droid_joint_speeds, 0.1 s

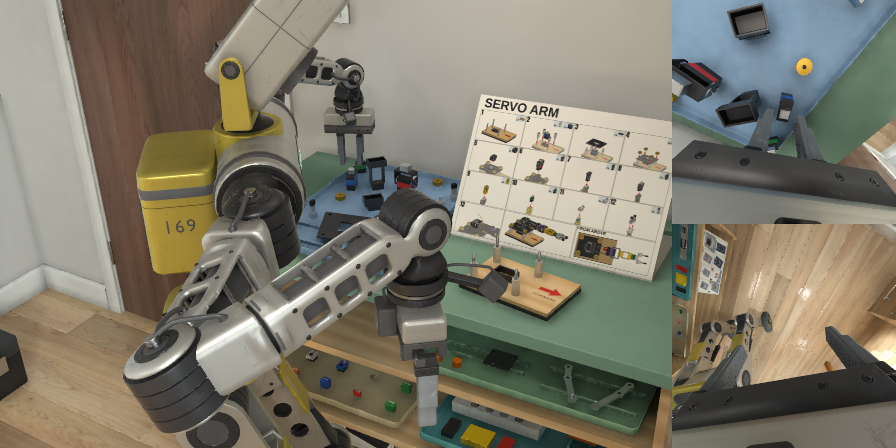R joints 97 110 -74 134 -76 108 -155, 220 -409 249, 0 0 -100, 0 -100 0, 110. L joints 82 103 -100 80 -85 73 -131, 245 646 79, 0 0 -100, -96 29 0, 30. Torso joints 414. Base. Camera 90 -1194 876, 5 88 -46, 99 -9 -6

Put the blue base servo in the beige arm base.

[0.00, 0.00, 0.00, 0.00, 0.00, 0.00, 0.00, 0.00, -0.14, -0.13, -0.27, -0.13, 0.15, -0.39, -0.05, 0.73, 0.000, 0.000, 0.000, 0.00]
